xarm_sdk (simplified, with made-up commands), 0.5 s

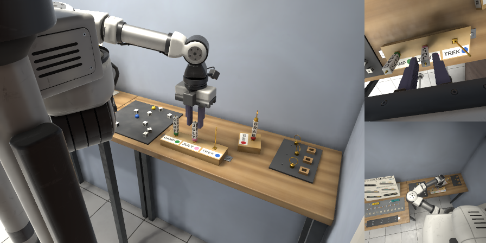R 611 27 896, -1 -1 -100, 15 -99 1, 26. Base. Camera 50 -386 1323, 66 54 -52, 63 -77 -1
arm.set_servo_cartesian([610.6, 26.7, 896.1, 179.7, 0.4, 8.6])
arm.set_gripper_position(202)
base.move(0.0, 0.0, 0.0)

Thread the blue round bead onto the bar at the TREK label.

arm.set_servo_cartesian([611.8, 73.6, 939.5, 179.7, 0.4, 8.6])
